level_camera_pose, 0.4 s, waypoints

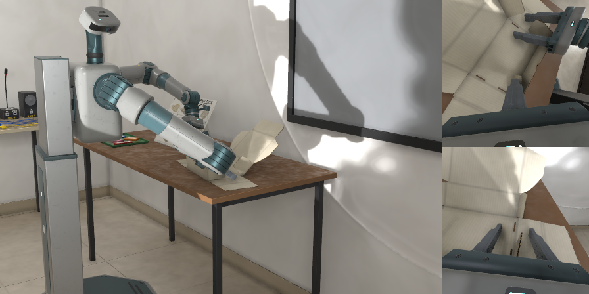R 32 632 2371, 72 61 35, 44 0 -90, 76. L -114 573 2523, 10 93 -36, -42 -29 -86, 0. Base. Camera 652, 0 21 98, 100 0 0
R508658843572561535544500410076 L471643881510593464458471414000 B500500500

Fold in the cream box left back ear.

R508660842571562534544500410076 L478634898528591468488471405000
